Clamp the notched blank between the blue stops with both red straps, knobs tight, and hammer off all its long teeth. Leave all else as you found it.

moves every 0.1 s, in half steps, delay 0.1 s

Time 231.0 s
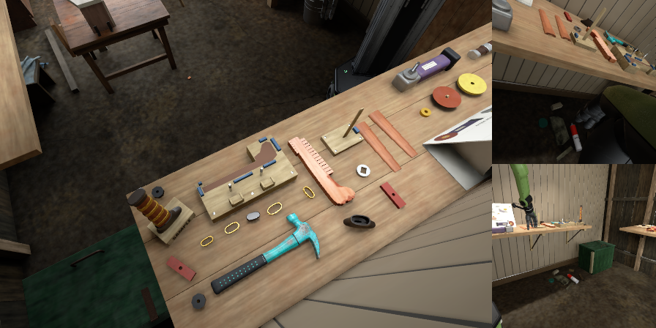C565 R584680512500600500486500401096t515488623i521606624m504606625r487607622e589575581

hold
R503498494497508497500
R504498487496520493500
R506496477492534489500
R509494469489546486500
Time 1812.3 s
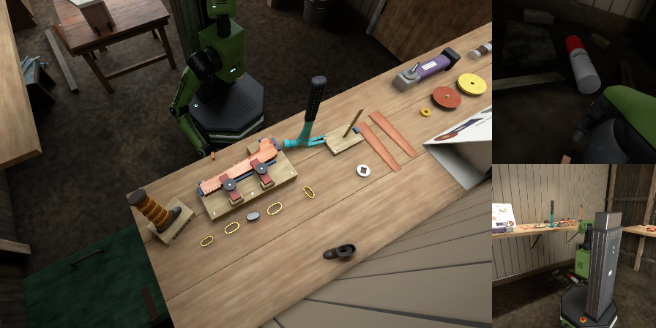C565 R454900414526597501504500400026t515517624i515574625m506543573r490540565e402815488

R500504500t500503500i500499500r500500501
R500516498i500495500
R500528498i500498500
R500534498t500504500i500497500
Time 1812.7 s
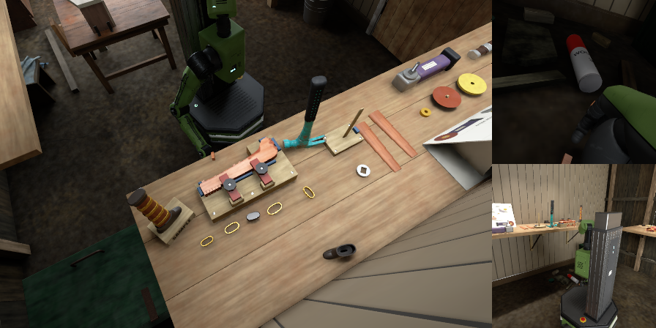C565 R454903414526597501505500400023t515520624i515573625m506543574r490540566e404816488

R502530498t500501500i500501500
R500520500
Rt500499500
hold
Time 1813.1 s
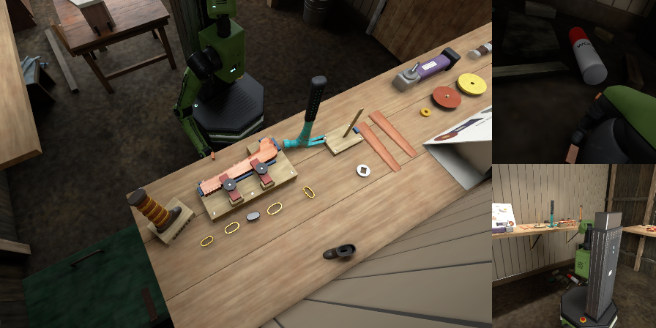C565 R454908414526597501505500400022t515521624i515573625m506543574r490540566e408818487

Rt500504500i500497500
Ri500496500
Rt500505500i500496500
Rt500504500i500496500
Rt500504500i500496500
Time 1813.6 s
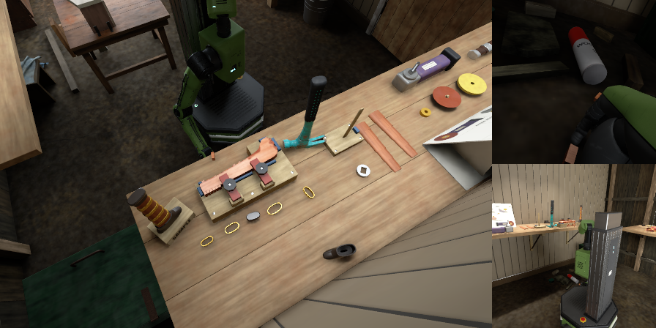C565 R454908414526597501505500400016t515525624i515570625m506543574r490540566e408817487

Rt500504500i500496500
Rt500504500i500496500
Rt500504500i500496500
Rt500503500i500495500
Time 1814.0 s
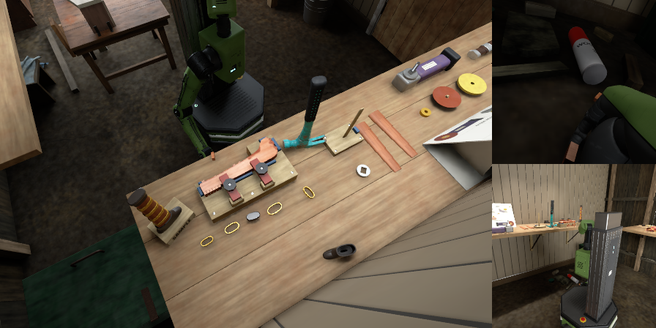C565 R454908414526597501505500400009t515530624i516565625m506543574r490540566e408817487

Rt500499500i500499500
Rt500503499i500496499m500500499r500500499
Rt501508497i501492497m500500497r500500497
Rt501512497i501490497
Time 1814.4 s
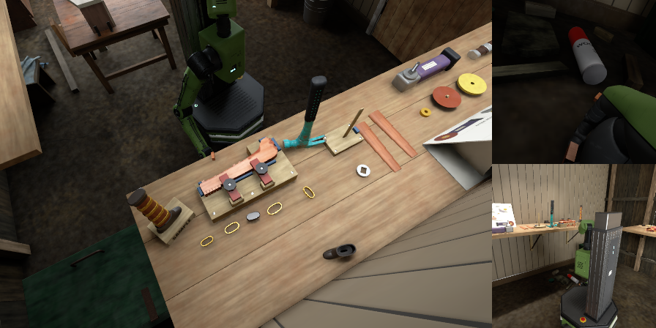C565 R454908414526597501505500400007t515531624i516563625m506543573r490540565e408817487

Rm500500497r500500497
Rm500500497r500500497
Ri501490497m500500497r500500497
Rm500500497r500500497
hold
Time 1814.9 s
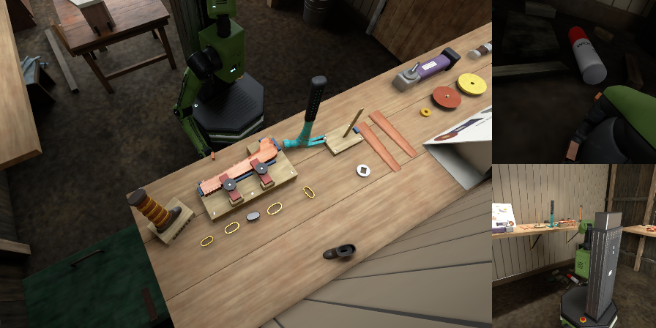C565 R454908414526597501505500400006t515532624i515563625m506544569r490540561e408817487

Rm500500497r500501497
R500494500
R500470498t500510497m500500497r500501498
R502444496500500502500
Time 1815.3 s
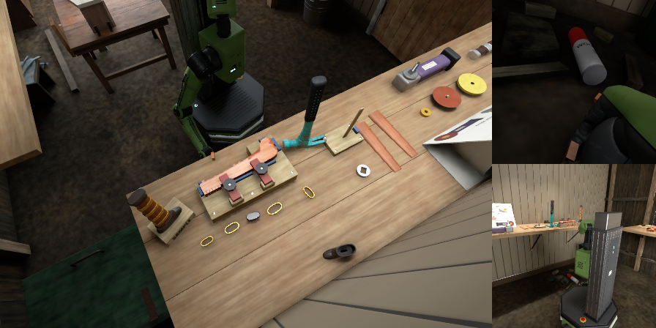C565 R454905414526597501505500400006t515532624i515563625m506544565r490541557e406817487

R515426487497492512500m500501498r500501499
R528418477496486522500
R539414472495482530500
R537414474495480532500
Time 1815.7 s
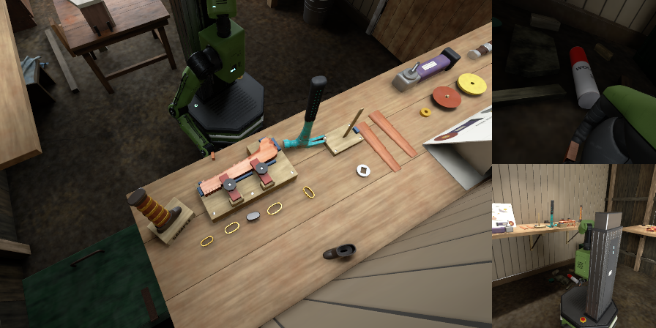C565 R459889410512599500513499401007t515532624i515563625m506545563r490542556e402814484

R530422481497480530500
R521434488498484524500
R513460493499490514500
hold
